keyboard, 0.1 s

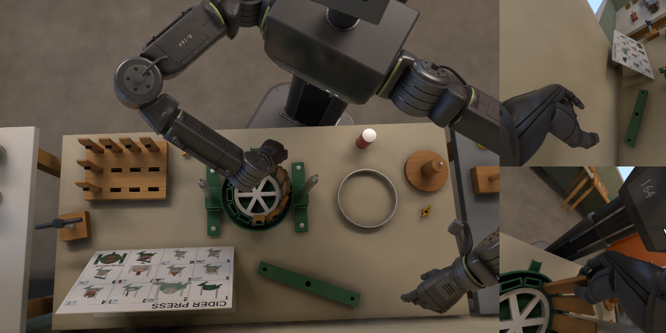R 54 1094 249, 15 98 -15, 45 6 89, 7, tips 13 32 103, 19 52 103, 3 52 102, -8 33 56, -18 33 50. L 338 907 -60, -9 99 -7, 76 11 64, 32, tips 13 -9 104, 13 -70 106, 5 -36 62, -9 -34 56, -18 -32 50. Base. Camera 2048, 0 98 21, 100 0 0

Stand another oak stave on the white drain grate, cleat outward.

R> f3 x7
